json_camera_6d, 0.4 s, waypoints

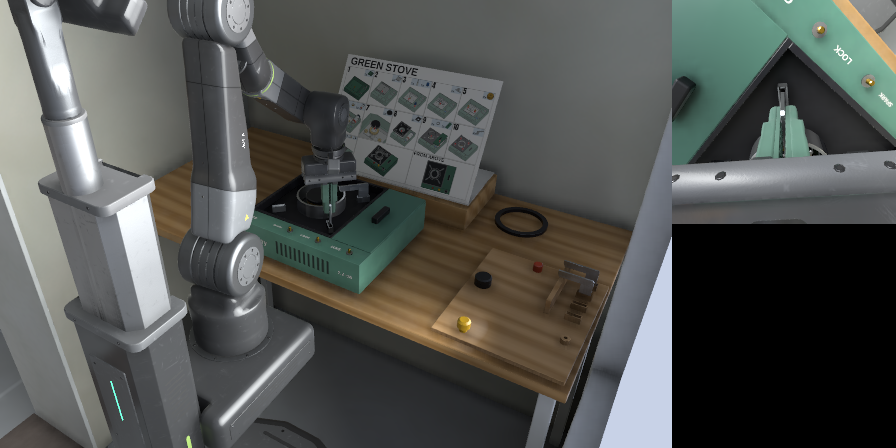R -15 -39 1347, 0 84 54, -98 12 -18, 3. Base. Camera 829, -1 -84 -55
{"arm": {"position": [-0.015, -0.039, 1.347], "rotation": [0.210, 0.532, -0.820, -0.978, 0.116, -0.175], "gripper": 0.003}, "base": [0.000, 0.000, 0.000]}

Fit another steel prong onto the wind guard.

{"arm": {"position": [-0.015, -0.037, 1.348], "rotation": [0.213, 0.534, -0.818, -0.977, 0.120, -0.176], "gripper": 0.000}, "base": [0.000, 0.000, 0.000]}
